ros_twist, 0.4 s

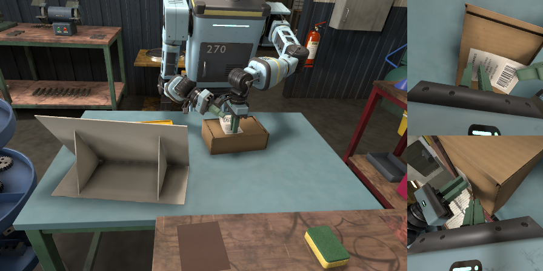R 413 -80 107, 60 70 -38, -50 -4 -87, 0. L 500 -49 92, 0 0 -100, -100 -8 0, 14. Base. Camera 1365 -362 627, -83 18 -53, 18 98 6

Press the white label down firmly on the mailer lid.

right_twist: {linear: {x: -0.036, y: 0.001, z: 0.005}, angular: {x: -0.02, y: 0.02, z: 0.00}}
right_gripper: {position: 0.016}
left_twist: {linear: {x: -0.001, y: -0.001, z: 0.002}, angular: {x: 0.00, y: 0.00, z: 0.00}}
left_gripper: {position: 0.014}
cmd_vel: {linear: {x: 0.000, y: 0.000}, angular: {z: 0.000}}
